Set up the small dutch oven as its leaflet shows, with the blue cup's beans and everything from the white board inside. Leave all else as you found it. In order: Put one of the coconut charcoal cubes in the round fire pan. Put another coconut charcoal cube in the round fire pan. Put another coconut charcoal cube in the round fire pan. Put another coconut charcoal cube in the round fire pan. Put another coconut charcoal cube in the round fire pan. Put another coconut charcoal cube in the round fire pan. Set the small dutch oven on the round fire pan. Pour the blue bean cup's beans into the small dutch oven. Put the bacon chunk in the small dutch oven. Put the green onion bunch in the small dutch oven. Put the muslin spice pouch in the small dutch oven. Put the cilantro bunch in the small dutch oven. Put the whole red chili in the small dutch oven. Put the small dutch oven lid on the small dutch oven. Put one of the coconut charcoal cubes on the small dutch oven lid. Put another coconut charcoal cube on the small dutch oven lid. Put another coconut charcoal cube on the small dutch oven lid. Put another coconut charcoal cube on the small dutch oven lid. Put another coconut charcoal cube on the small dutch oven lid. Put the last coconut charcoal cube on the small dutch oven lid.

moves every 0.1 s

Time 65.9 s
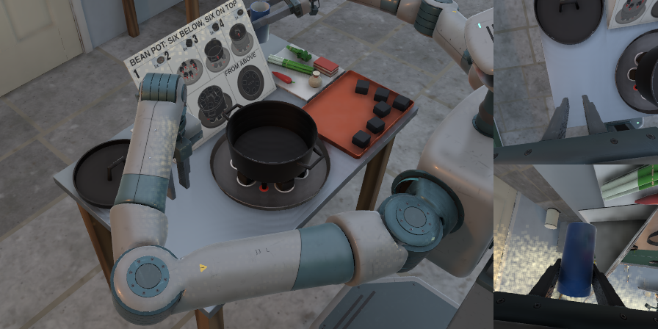C548 R506719596410529466535500406059e637700571 L465717427500600501567500574030e467671345

R557484447500486501500
R558488444500485500500
R555490441501484499500
R550493437503483498500
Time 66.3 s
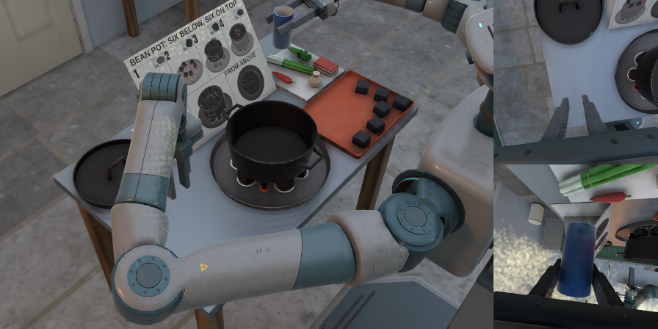C548 R523715580416529454548501412059e656698572 L465717428500600501567500574030e467671345

R539496432508482497500
R527499430512482496500
R512503431516483495500e499484502
R498506434518483494500e483481504
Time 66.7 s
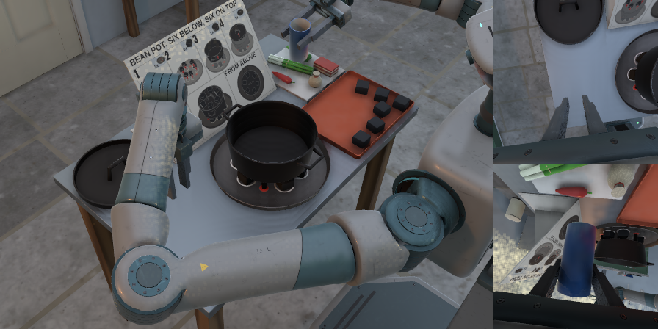C548 R533714559427538443563507423059e663695571 L465717428500600501567500574030e467671345

R487509439520485493500
R479510444521486493500
R476511447522487493500
R474510449522487494500
